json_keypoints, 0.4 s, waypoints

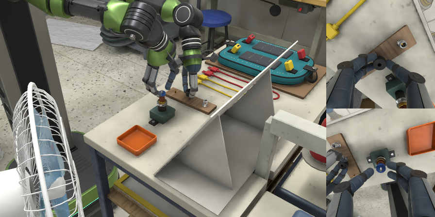R 636 117 108, 0 0 -100, -8 -100 0, 27, tips 0 -23 145, 12 21 147, -12 21 147. L 644 238 43, 1 -1 -100, 81 -59 1, 17, tips 0 17 145, 12 -16 146, -12 -18 146. Base. Camera 1241 -461 647, -58 56 -59, 70 72 -1
{"right": {"points": [635.7, 117.2, 228.2, 637.3, 140.3, 108.1, 633.7, 93.4, 108.2], "thumb": [0.0, -22.8, 145.4], "index": [11.5, 21.3, 146.7], "middle": [-11.5, 21.3, 146.7]}, "left": {"points": [642.9, 238.7, 163.4, 658.9, 226.8, 43.6, 628.7, 248.8, 43.3], "thumb": [0.0, 17.5, 145.0], "index": [11.5, -16.0, 146.0], "middle": [-11.5, -17.9, 146.1]}, "base": [0.0, 0.0, 0.000]}

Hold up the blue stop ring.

{"right": {"points": [636.5, 117.6, 217.9, 638.3, 141.0, 97.8, 634.7, 93.7, 97.9], "thumb": [0.0, -23.1, 145.4], "index": [11.5, 22.1, 146.8], "middle": [-11.5, 22.1, 146.8]}, "left": {"points": [643.7, 239.3, 148.7, 653.9, 231.8, 28.8, 635.6, 245.0, 28.5], "thumb": [0.0, 10.4, 143.0], "index": [11.5, -11.0, 145.0], "middle": [-11.5, -10.9, 144.1]}, "base": [-0.1, 0.1, 0.000]}
